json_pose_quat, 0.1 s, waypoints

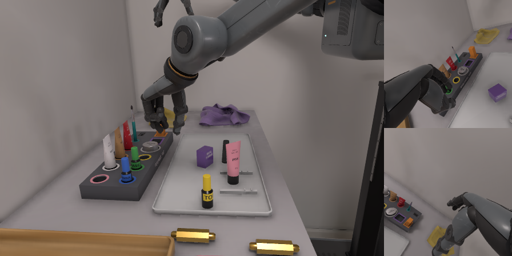R 603 -69 1176, 0 0 -100, 100 0 0, 96, tips 17 -13 122, 29 106 123, 6 107 125, -18 107 121. L 562 285 929, -1 -15 -99, -88 46 -6, 23, tips 17 -27 124, 25 -67 125, 6 -66 125, -13 -40 67. Camera 428 842 1108, 14 -94 -31, -99 -13 -4
{"right": {"position": [0.603, -0.069, 1.176], "rotation": [0.001, -0.707, -0.707, 0.000], "gripper": 0.096, "thumb": [0.017, -0.013, 0.122], "index": [0.029, 0.106, 0.123], "middle": [0.006, 0.107, 0.125], "ring": [-0.018, 0.107, 0.121]}, "left": {"position": [0.562, 0.285, 0.929], "rotation": [0.043, 0.514, -0.855, 0.061], "gripper": 0.023, "thumb": [0.017, -0.027, 0.124], "index": [0.025, -0.067, 0.125], "middle": [0.006, -0.066, 0.125], "ring": [-0.013, -0.040, 0.067]}}

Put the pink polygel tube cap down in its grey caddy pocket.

{"right": {"position": [0.602, -0.069, 1.175], "rotation": [0.000, -0.707, -0.707, 0.000]}, "left": {"position": [0.507, 0.283, 0.929], "rotation": [0.030, 0.441, -0.896, 0.053], "ring": [-0.013, -0.040, 0.066]}}
